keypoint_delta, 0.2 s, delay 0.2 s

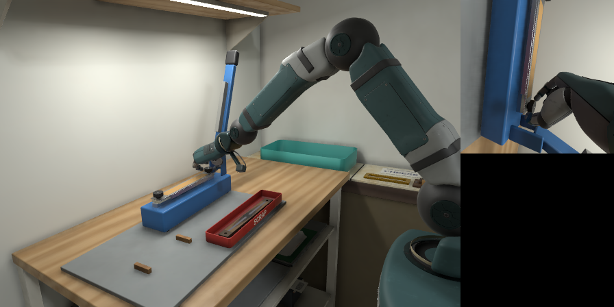R -83 323 1028, 0 67 75, -100 -1 2, 18, tips 15 24 124, 16 70 124, 6 44 73. Base. Camera 435, -1 26 97, 100 4 0

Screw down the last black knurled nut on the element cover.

R499503500482498502517499501t501514496i501486497m500500499 B500500500
